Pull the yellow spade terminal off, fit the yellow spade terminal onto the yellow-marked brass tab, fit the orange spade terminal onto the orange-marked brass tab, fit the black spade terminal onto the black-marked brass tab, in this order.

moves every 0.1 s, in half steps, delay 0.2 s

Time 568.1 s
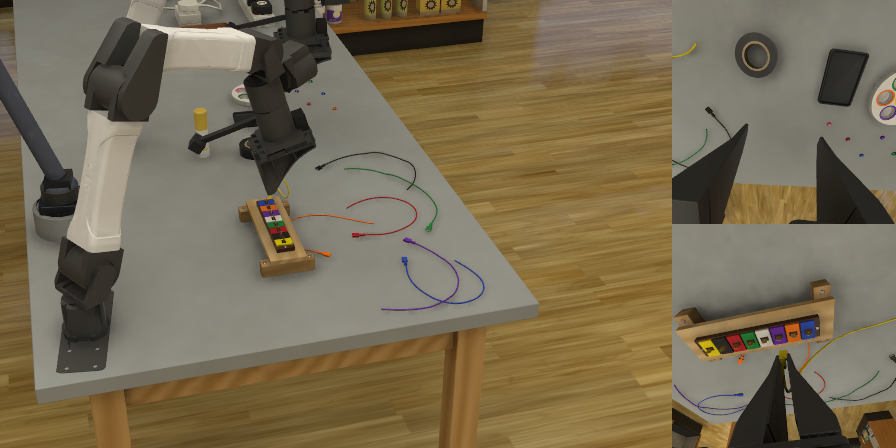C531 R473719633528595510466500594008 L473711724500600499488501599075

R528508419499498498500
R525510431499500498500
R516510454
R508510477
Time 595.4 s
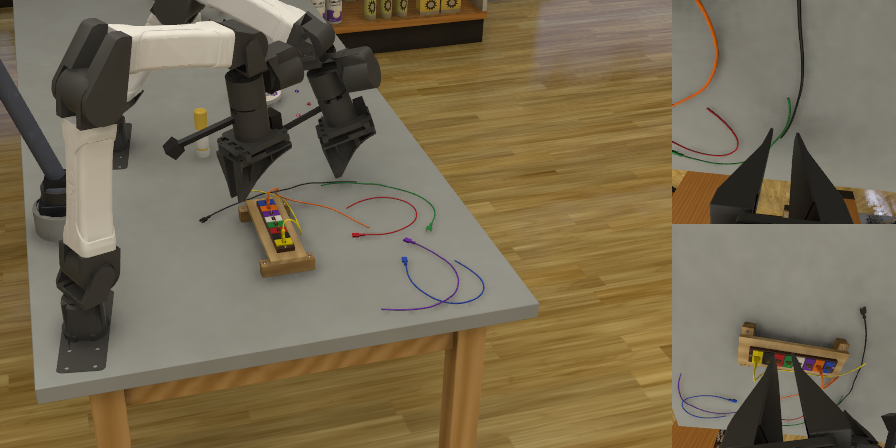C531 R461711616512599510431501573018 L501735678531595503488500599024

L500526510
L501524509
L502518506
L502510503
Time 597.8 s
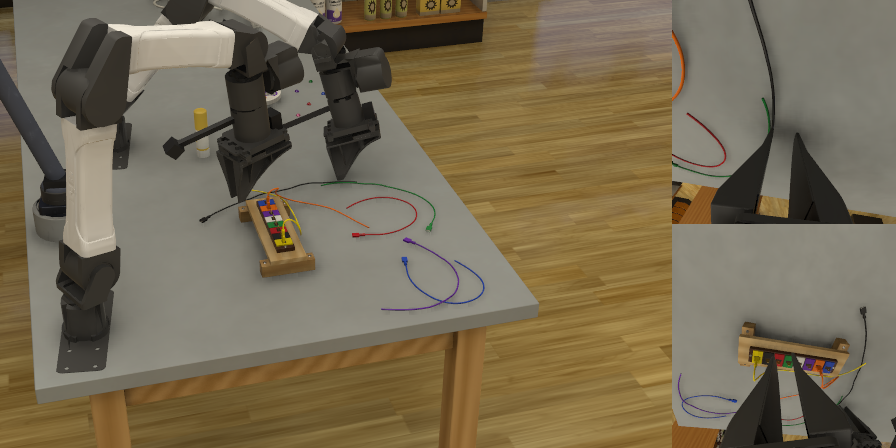C531 R461711616512599510431501573018 L502740684523597489499511599023

L553490571525508480500
L547476560
L529470534
L514472517507502493500
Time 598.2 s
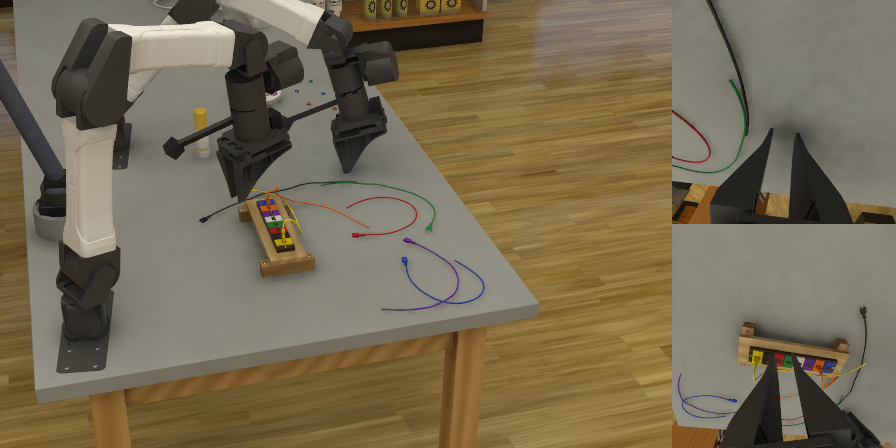C531 R461711616512599510431501573018 L508738694527596495505504600024

L505480511
hold
hold
hold
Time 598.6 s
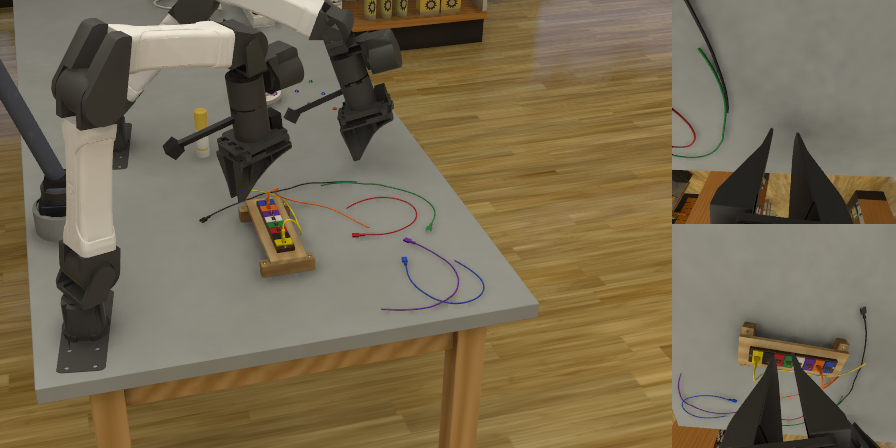C531 R461711616512599510431501573018 L510735695530595496506502600024

R493510517498498504500
R483522534495496506500
R467538560489490513500
R454550577486486515500
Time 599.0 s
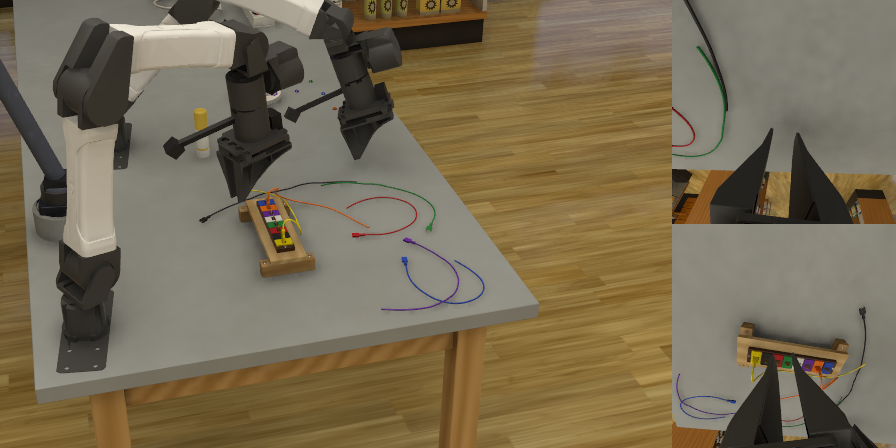C531 R460713619510599508430501572018 L510735695530595497506502600024

R448560589484484519500
R446564590482482520500
R446566590481482521500
R448564586481482518500
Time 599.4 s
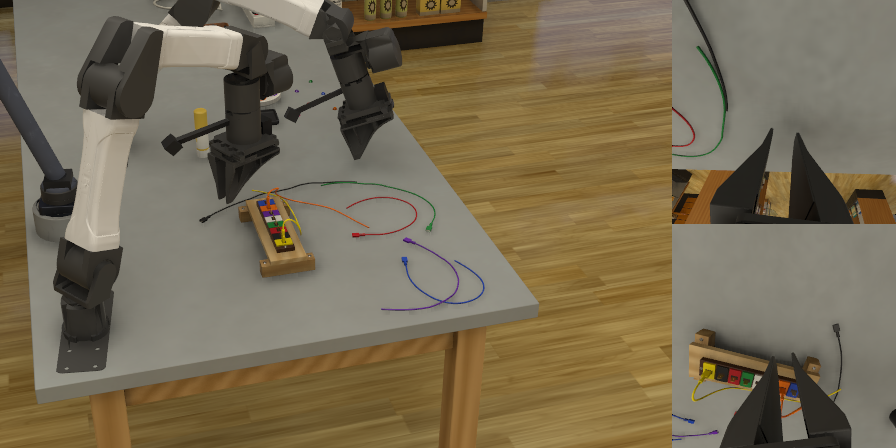C531 R451723634499600500423499564018 L510735695530595497506502600024

R457552570485486513500
R467538550488490511500
R480522527
hold
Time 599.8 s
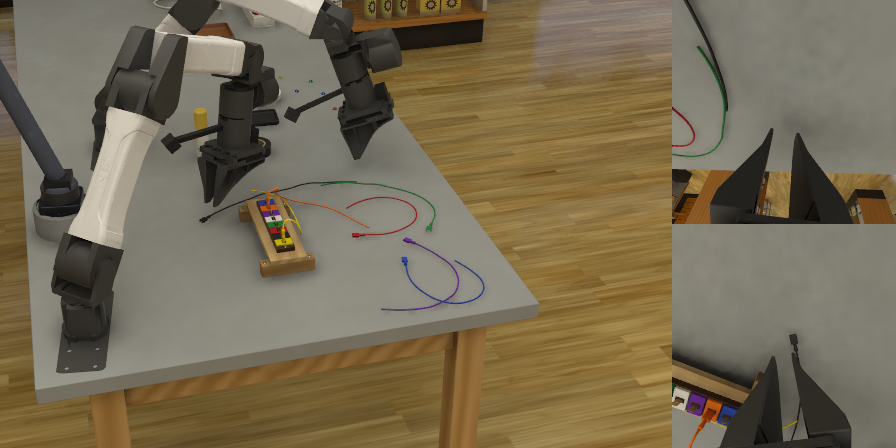C531 R444733648490599490417498556018 L510735695530595497506502600024

hold
hold
R499508498498500501493
R502516499499500498500
R502522499499498498500
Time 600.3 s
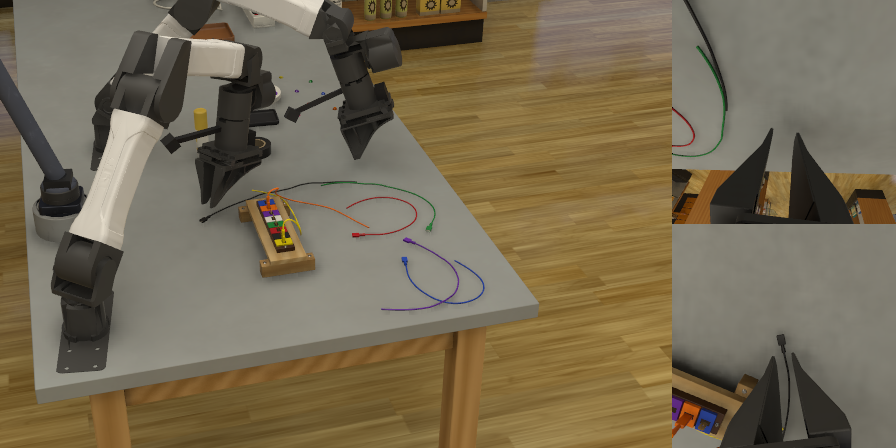C531 R443734649489599488417497555012 L510735695530595497506502600024

R503528498
R503526498
R502524499
R502518499
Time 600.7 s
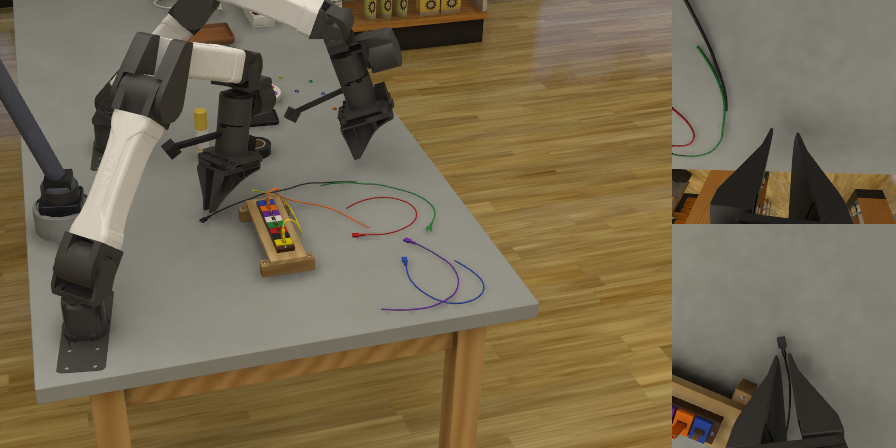C531 R443738649490599488416498555011 L510735695530595497506502600024

R503514500
R502512499499498498500
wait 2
R504510499499500498497
hold
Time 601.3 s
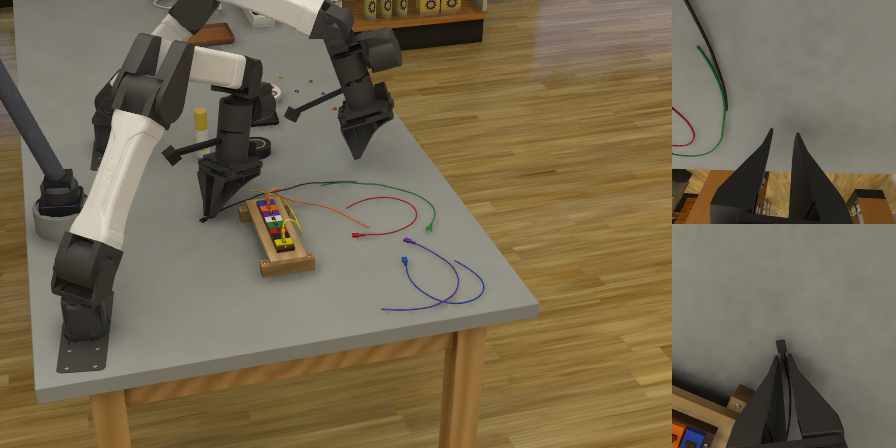C531 R443740649490599488416498555011 L510735695530595497506502600024

R503510500499498498497
hold
hold
hold
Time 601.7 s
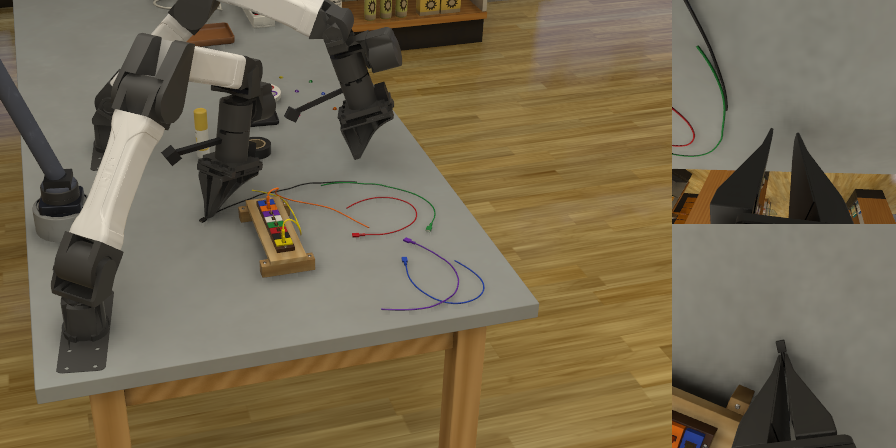C531 R443740649490599488416498555004 L510735695530595497506502600024

hold
R504510499499498498508
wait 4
R507496495499502496500
R510476490501506492500
R516444484510514483500
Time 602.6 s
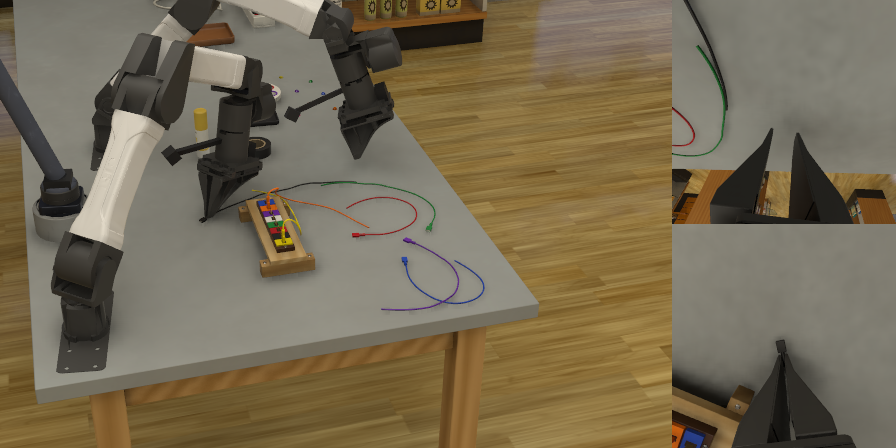C531 R443739649490599488417498555004 L510735695530595497506502600024

R524414475519520474500
R535404463522526469500
R546408450523528467500
R559418438525530465500
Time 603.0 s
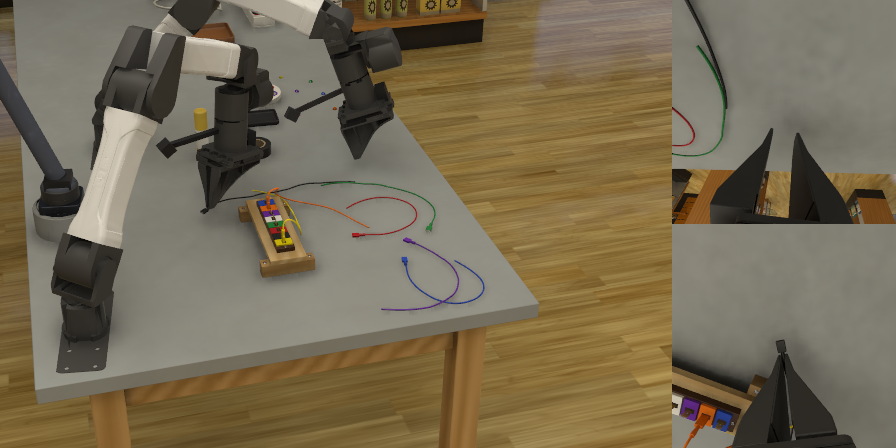C531 R446728645500600495422503562004 L510735695530595497506502600024

R568430430526530464500
R569450431526530464500
R568470437525530465500
R578488444525530465500
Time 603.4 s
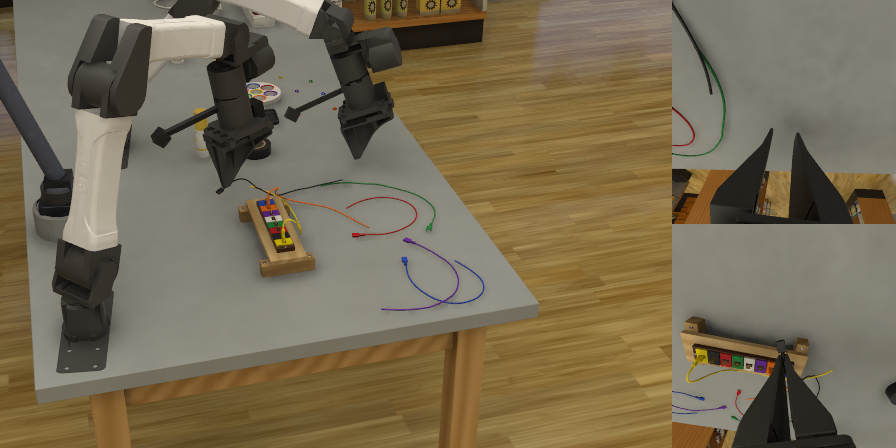C531 R458713632526596510438508578004 L510735695530595497506501600024

R586500449523528464500
R592512454523528464500
R588520457523526464500
R566530468521524471500
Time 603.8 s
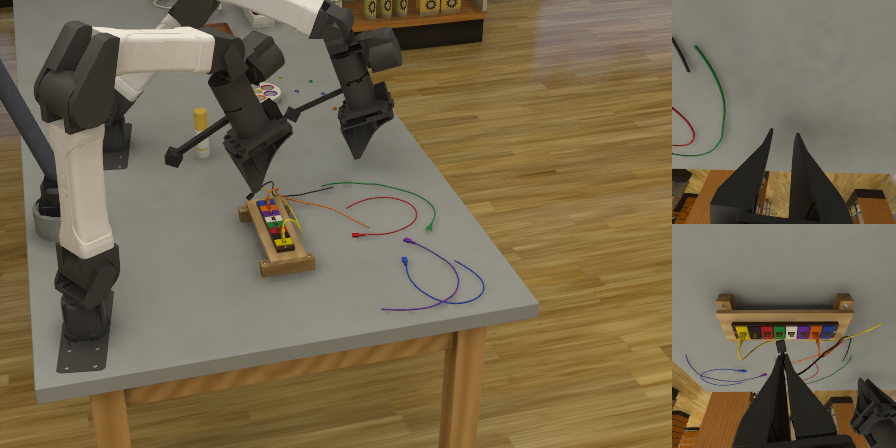C531 R473712622549585517456507589004 L510735695530595497506501600024

R538534481517518478500
R519524492509512489500
R508510497
R503500500503502498500
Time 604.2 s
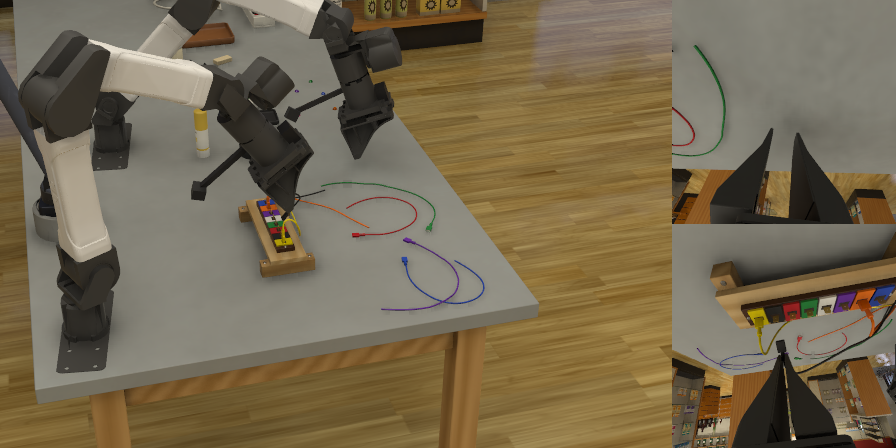C531 R482718618562576519467504594004 L510735695530595497506501600024

R502500499
hold
R501500502502500499509
R501506502500500500500
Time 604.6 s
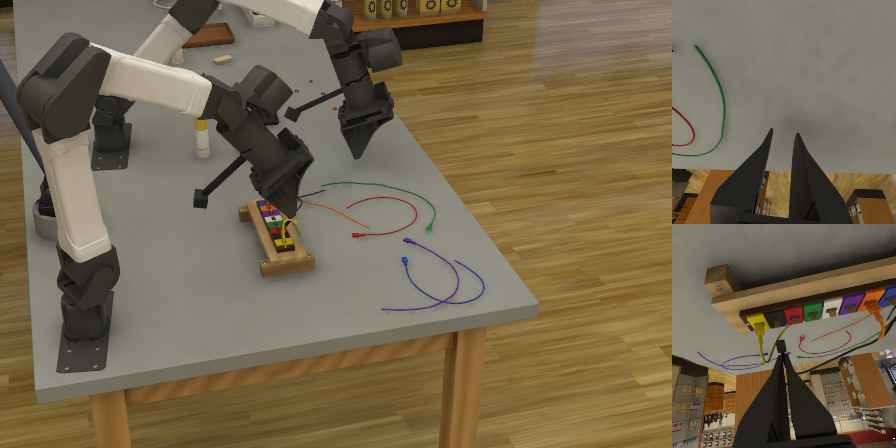C531 R482718618563575519468503595004 L510735695530595497506501600024

R500514503
R498522504
R494524502
R489516498498500501500
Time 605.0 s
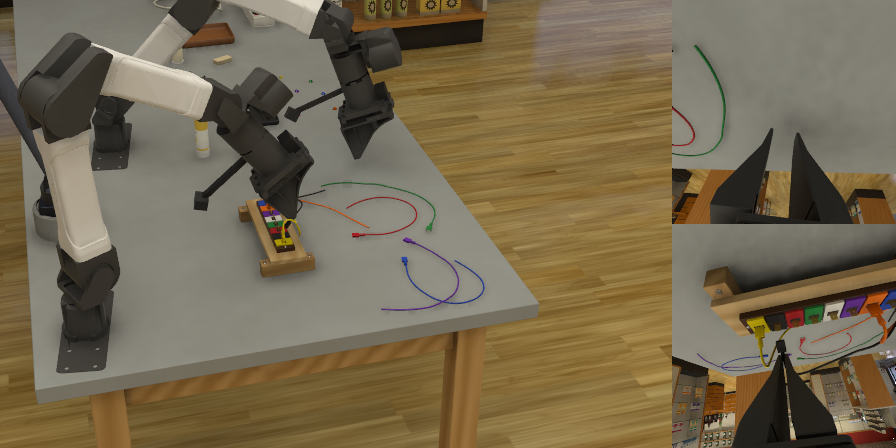C531 R482721618563575519468503595004 L510735695530595497506501600024

R484506494498500504500
R484500494498500511500
R483500493495500521500
R482502496492498533500
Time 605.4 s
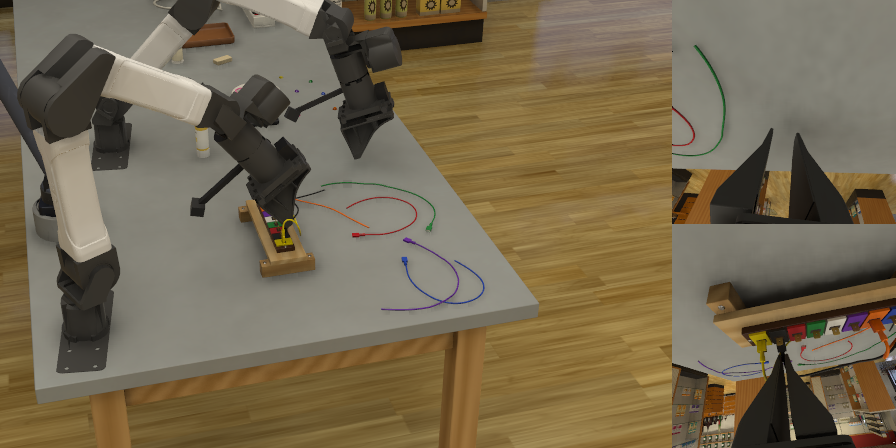C531 R480722618561577519468503595004 L510735695530595497506501600024

R484504494488498545500
R487504495485498552509
R488506494484498553500
R490506493485498545500
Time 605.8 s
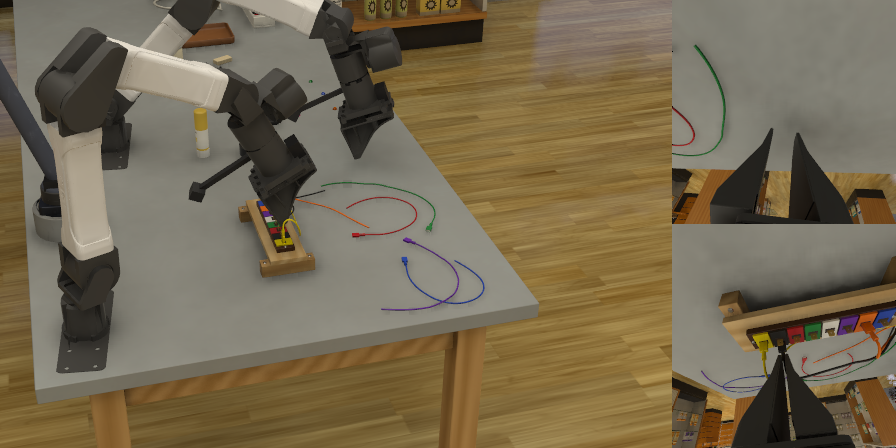C531 R478722617537592513466500594005 L510735695530595497506501600024

R491504494488500535500
hold
R494502495495500511500
hold
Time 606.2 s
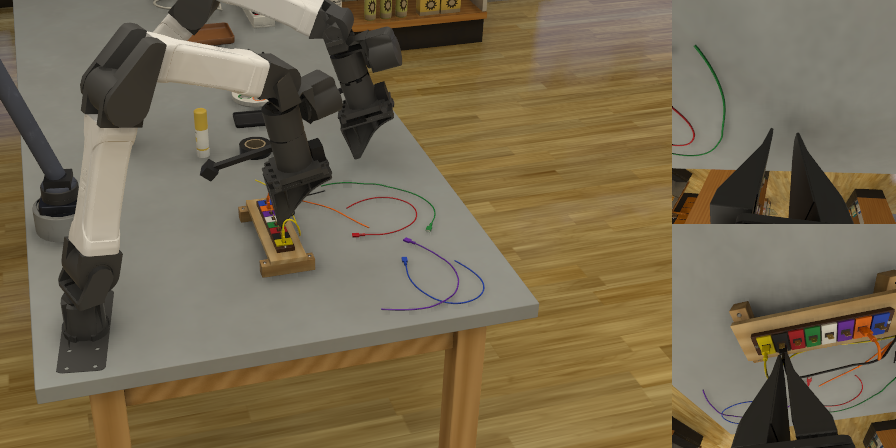C531 R478723617521597508466499594005 L510735695530595497506501600024

hold
R496500498500498503490
R497498500
R500496500
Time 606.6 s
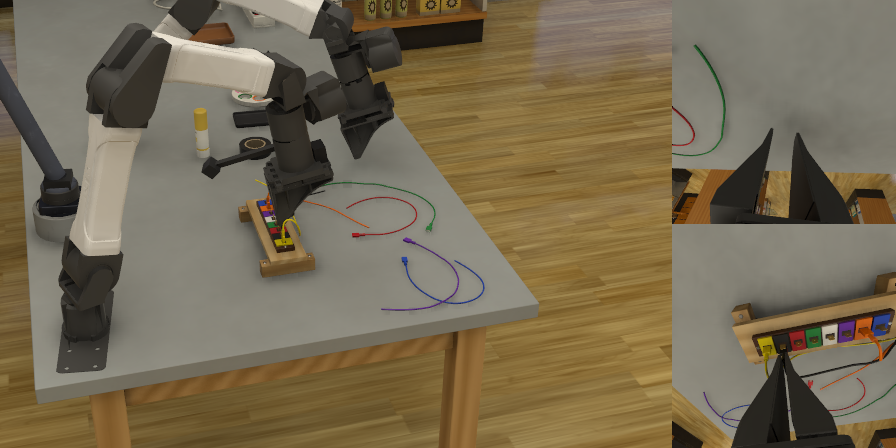C531 R478723617520598508466500594004 L510735695530595497506501600024

R501494502500500500500
R500490500
R499486498501498502500
R494486499
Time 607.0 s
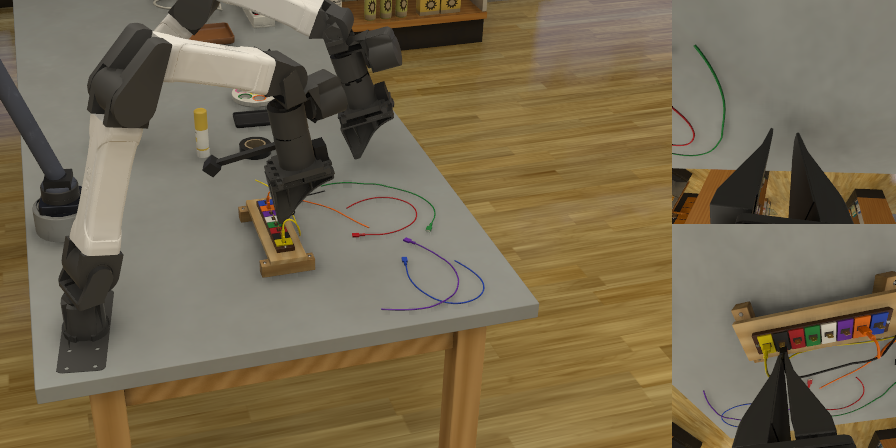C531 R478722617520598507466500594004 L510735695530595497506501600024

R493490497
R496496498501498502500
hold
hold
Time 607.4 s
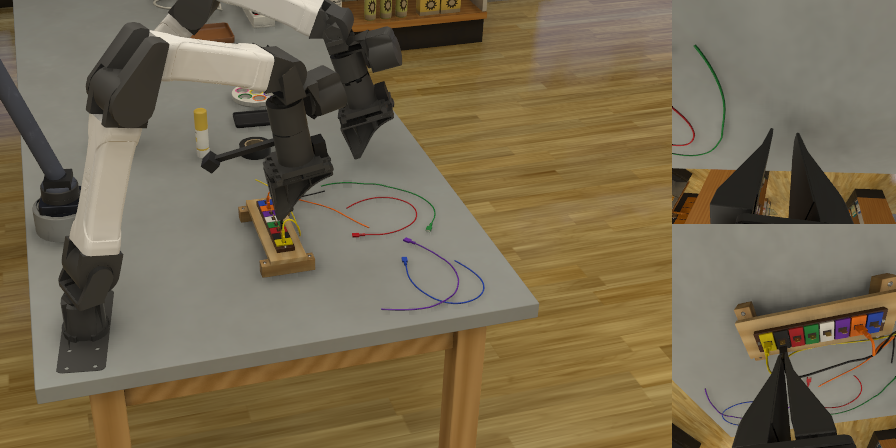C531 R478720617519598508465499594004 L510735695530595497506501600024

R500500500500500497500
R500502500499502496500
R500504500499502496500
R500506500499502496500
R500508500
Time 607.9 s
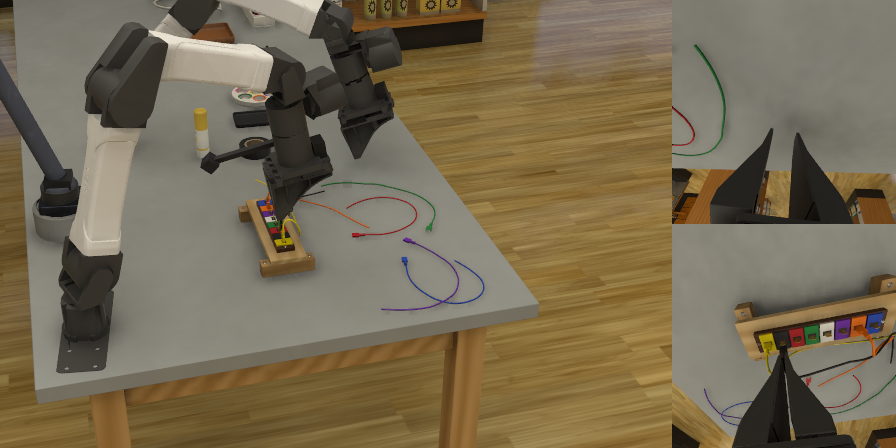C531 R477721617521598508465500594004 L510735695530595497506501600024

R503510500
R503510500
R503510500
hold
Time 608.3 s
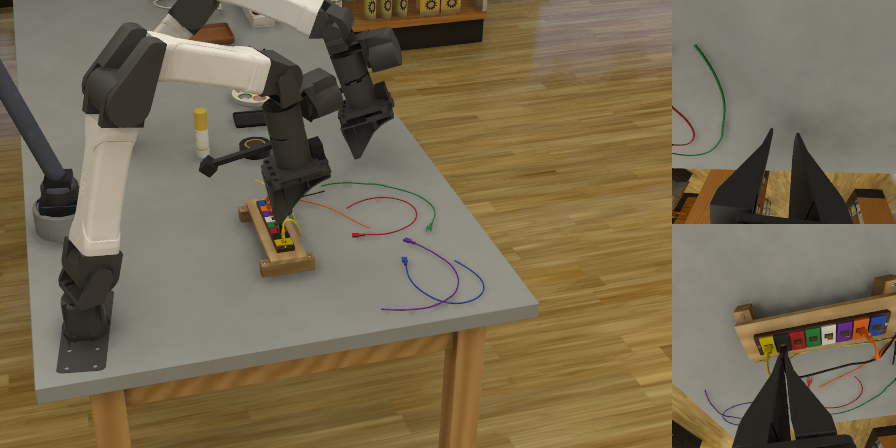C531 R477722617521597508465500594004 L510735695530595497506501600024

R503508500
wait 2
R503520500
R503534500497502500500
R503546500
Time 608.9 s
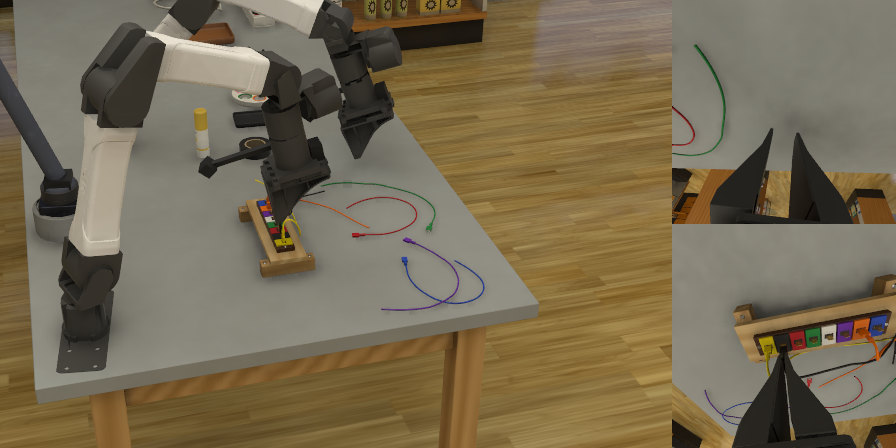C531 R477722617522597508465500594004 L510735695530595497506501600024

R503550500
R504514502
R504482502
R503478500
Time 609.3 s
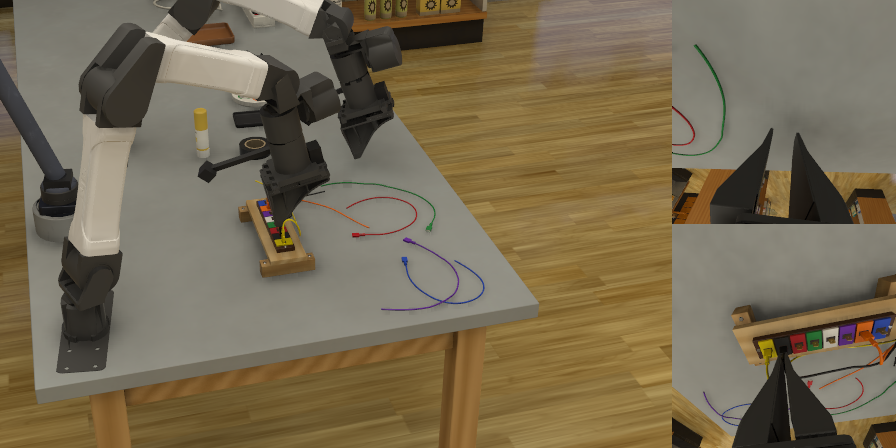C531 R476725616522597508465500594004 L510735695530595497506501600024

R499488498
R499492498
hold
R499492498500502500511
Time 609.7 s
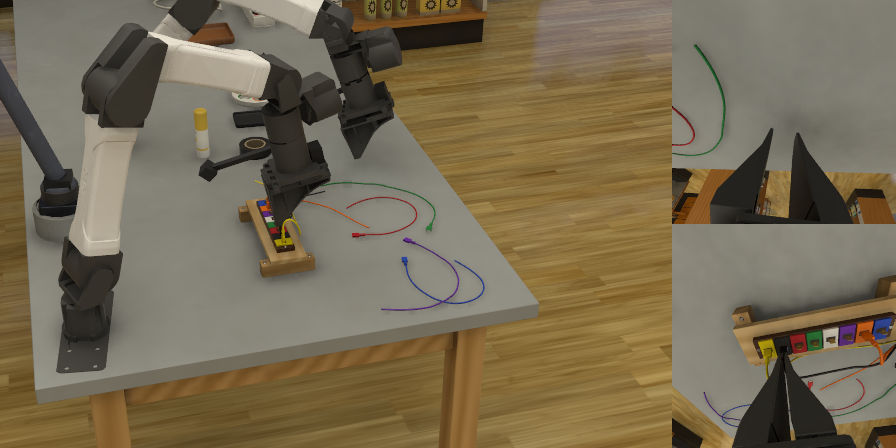C531 R477723617522597508465501594004 L510735695530595497506501600024

hold
R498494497
hold
R496496498
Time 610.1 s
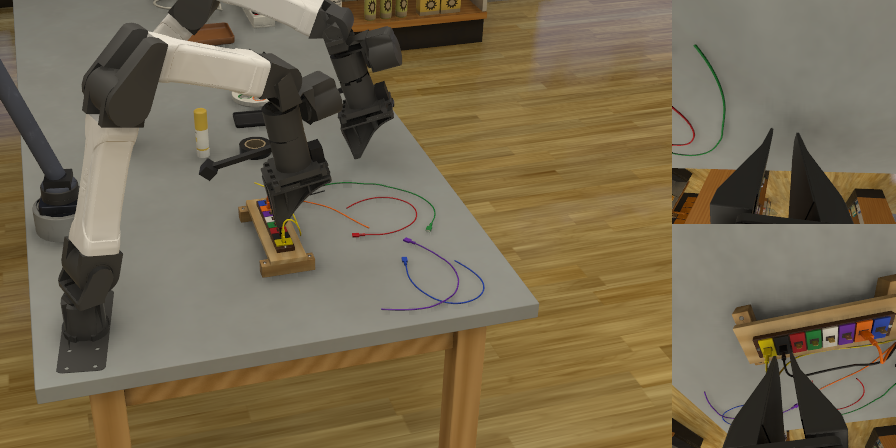C531 R477723617522597508465500594015 L510735695530595497506501600024

R496486498
R493468497498502501525
R488444496
R481422494
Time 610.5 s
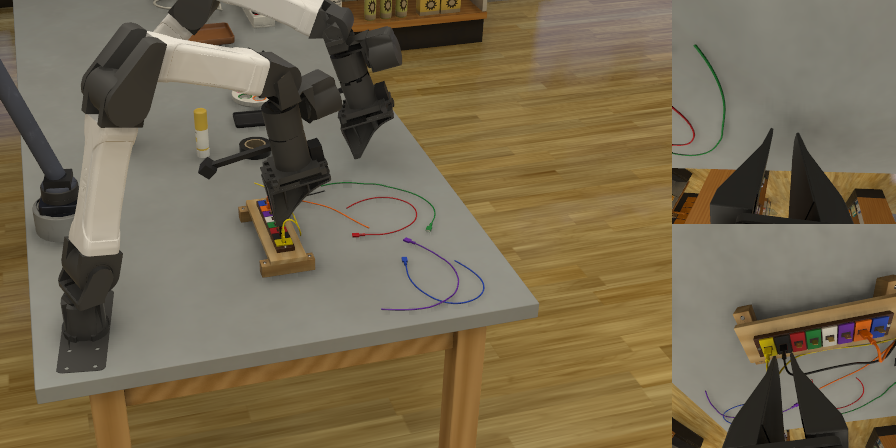C531 R477721617522597507466500594015 L510735695530595497506501600024

R471406491
R465402488
R466416490
R474438491
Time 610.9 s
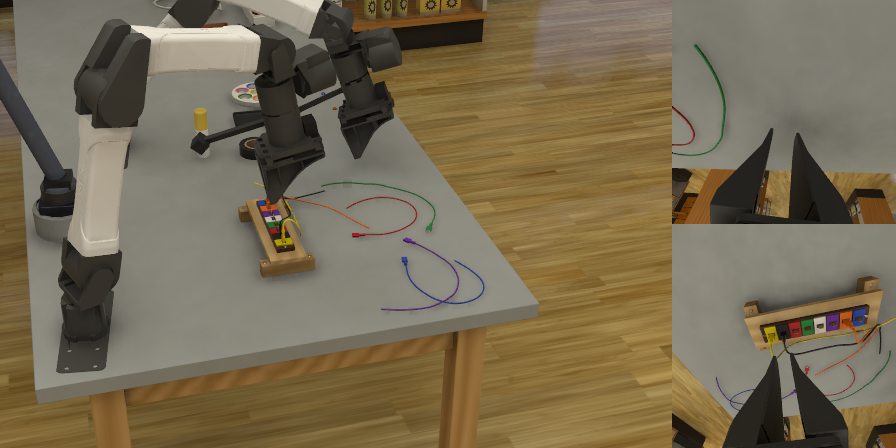C531 R472705616521597507466500594034 L510735695530595497506501600024

R485464493
hold
R499494498
hold
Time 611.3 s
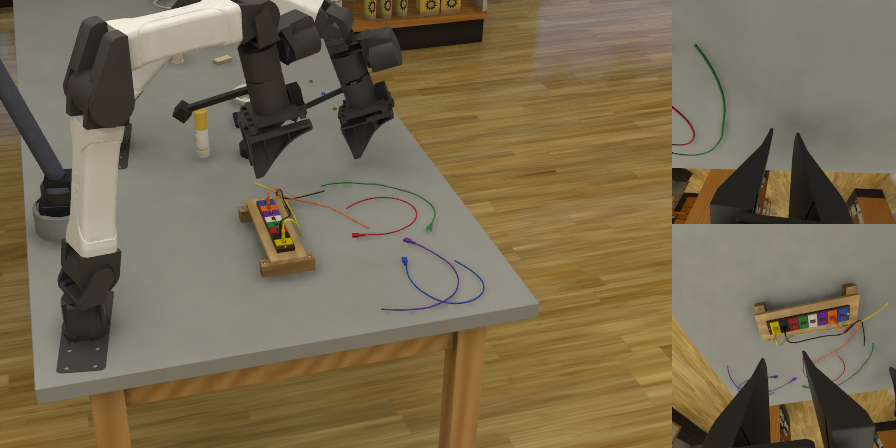C531 R469697615521597507466500594040 L510735695530595497506501600024

L498498501503500500488
R499498498 L493500493502494503500
L487502482503488508500
L476506466502480513500
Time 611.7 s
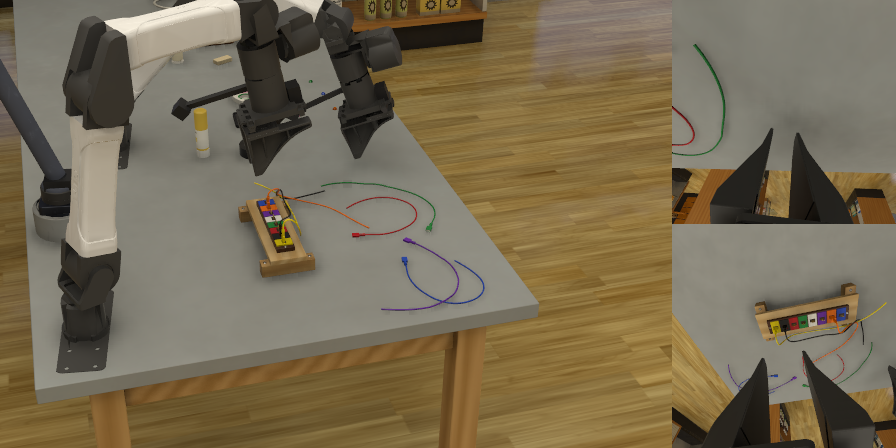C531 R469696615521597507466500594040 L510735695530596498505501600012

L466508455499474520500
L459506448497470524500
L456506445497470524500
L458508444496470522500
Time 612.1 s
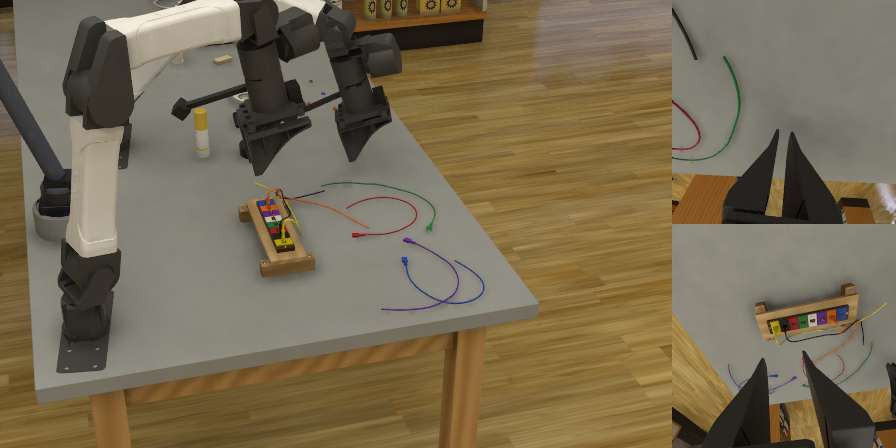C531 R469696615521597507466500594040 L504735687519598501490501600012

L463510448497472520500
L473514458496480515500
L483522473497486510500
L494524485
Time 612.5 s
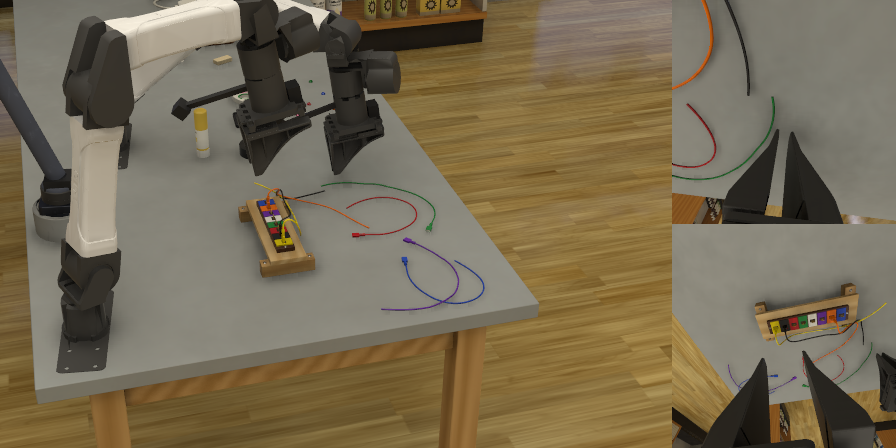C531 R469696615521597507466500594040 L498736679508600501475501597012

L498522494
L500518497
L499514498
hold
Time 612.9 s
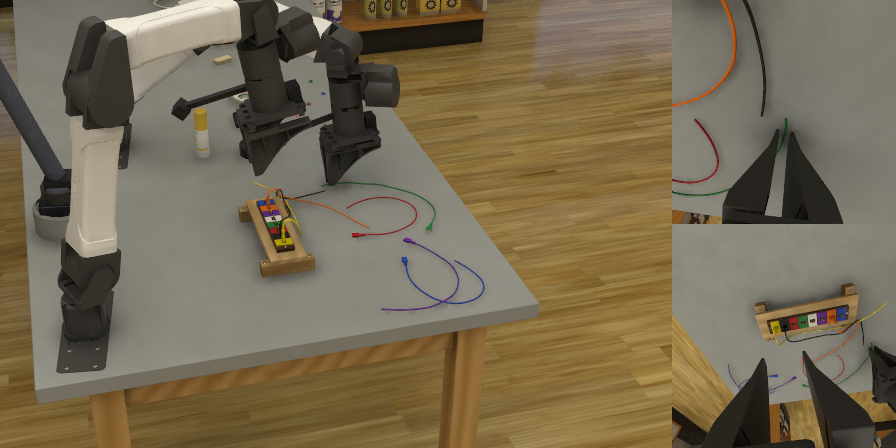C531 R469696615521597507466500594040 L497740677505600501471501596012

hold
L500514497500500503497
hold
hold
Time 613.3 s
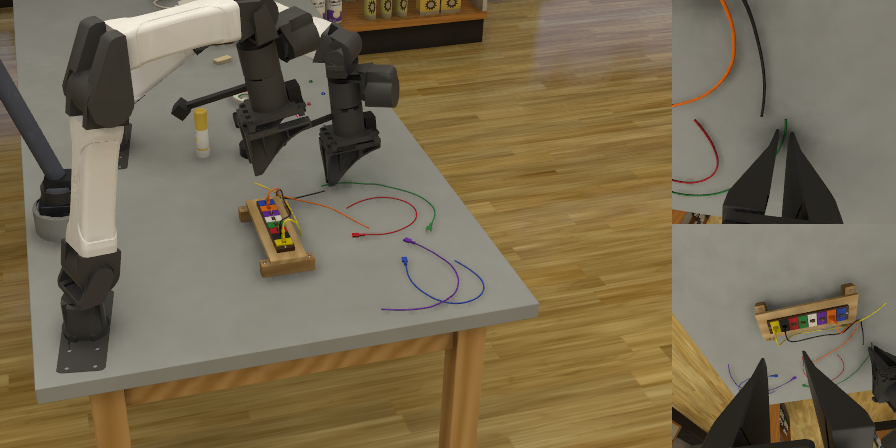C531 R469696615521597507466500594040 L497740677505600500471501596012

L502512496500498500497
hold
hold
L504512492
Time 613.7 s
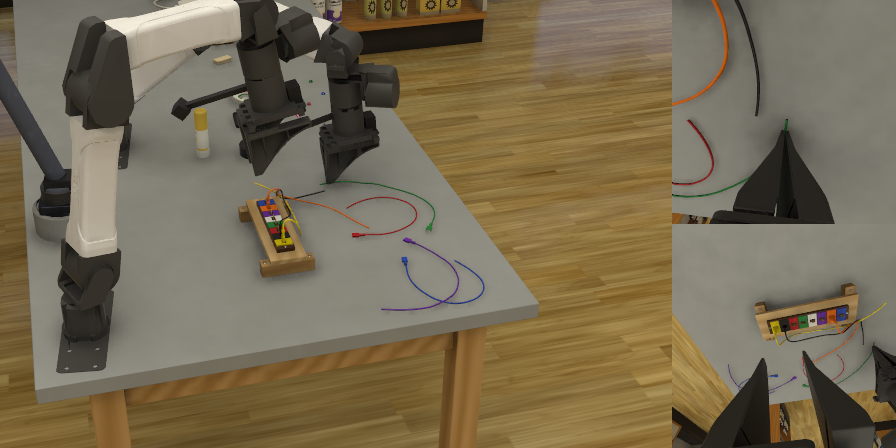C531 R469696615521597507466500594040 L496740677504600502472499596002

L504508495
L504502502497500500500
L511494512498504497500
L520488525500512493500
L532488538502520489500
L541492547503526483500
L542494549502530482500
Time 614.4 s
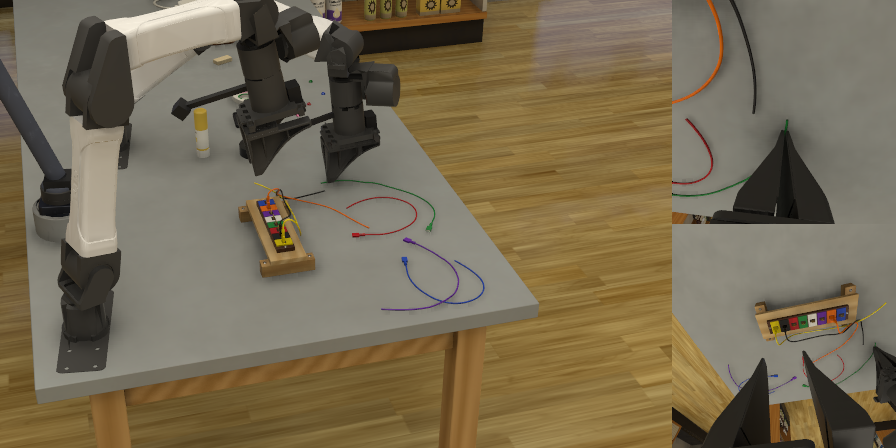C531 R469696615521597507466500594040 L498739681506600502476500597002

L540496550500532483500
L534500545500528486500
L527502535501522487500
L517504520500514493500
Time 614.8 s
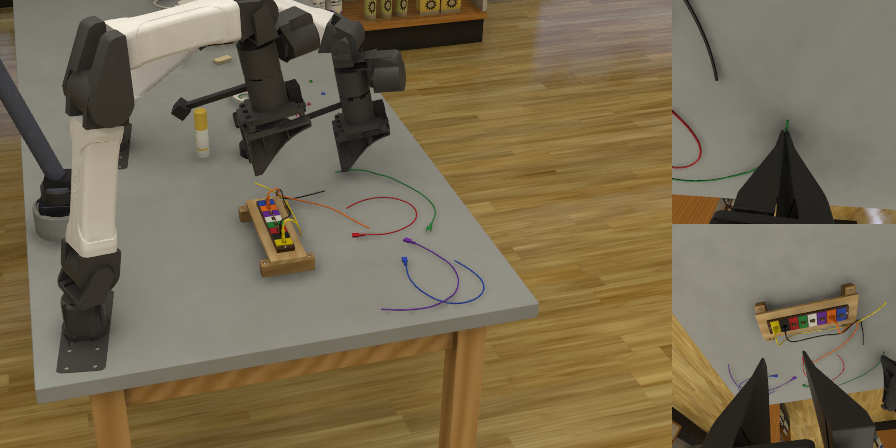C531 R469696615521597507466500594040 L506738690518598500496501600002

L509506509
hold
hold
hold
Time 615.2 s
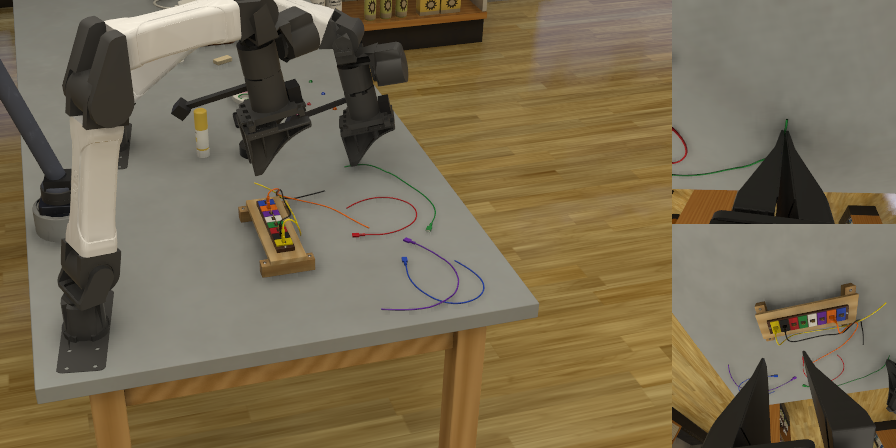C531 R469696615521597507466500594040 L508739693520598499502500600002

L502502499499502498513
hold
hold
hold
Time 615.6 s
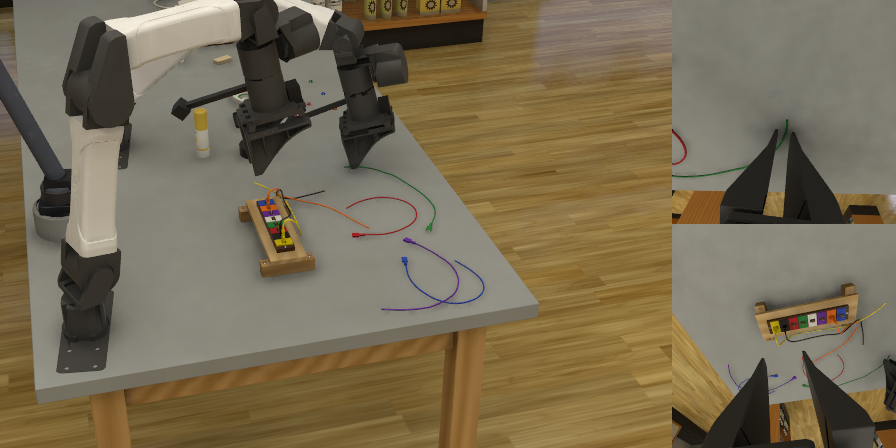C531 R469696615521597507466500594040 L508740693521598499502500600015

L499492498500502500505
L496478498
L484456509500500500520
L468432520500500500500
L453416531
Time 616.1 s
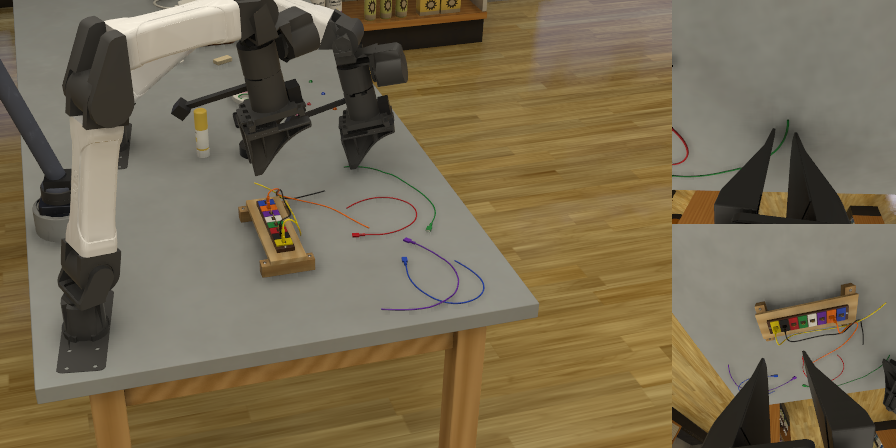C531 R469696615521597507466500594040 L507736693520598499502501600040

L443408541
L443412541
L450428533500502503500
L465452523
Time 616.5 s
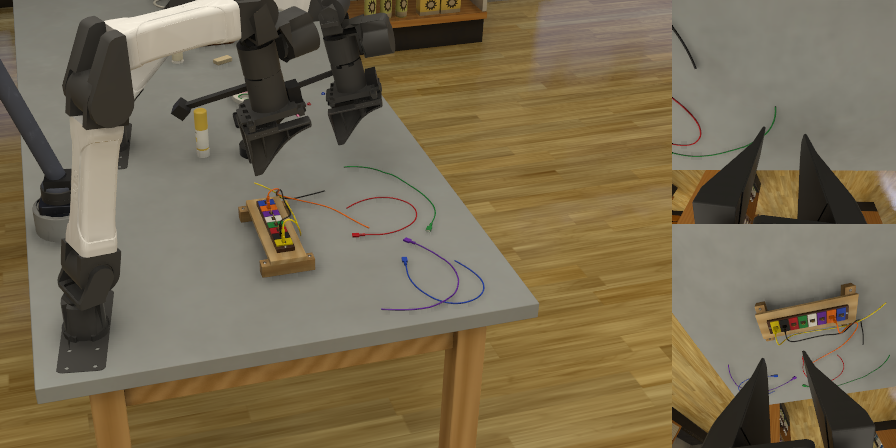C531 R469696615521597507466500594040 L499722699521598499502500600040

hold
L491490504
hold
hold
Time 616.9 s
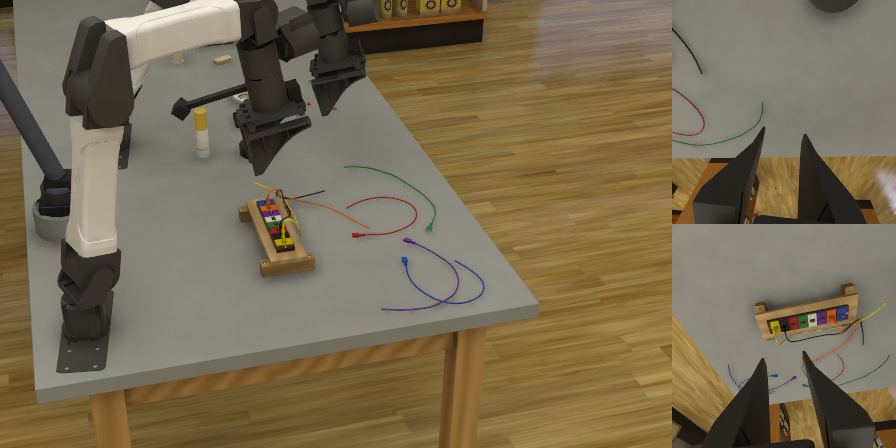C531 R469696615521597507466500594040 L494715703520598499502500600040

hold
hold
hold
hold
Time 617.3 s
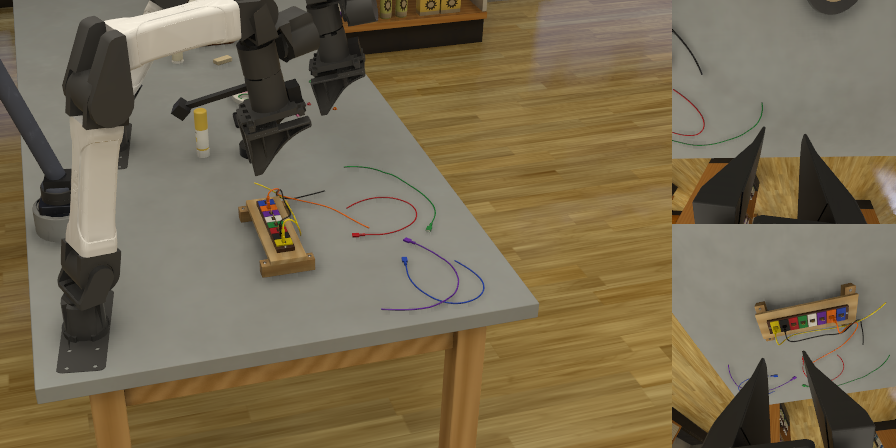C531 R469696615521597507466500594040 L494715703520598499502500600040

hold
hold
hold
hold
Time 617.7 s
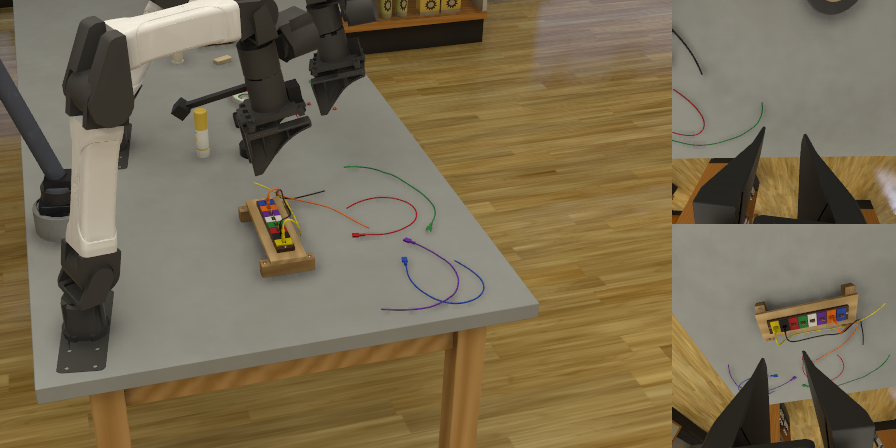C531 R469696615521597507466500594040 L494715703520598499502500600040

done
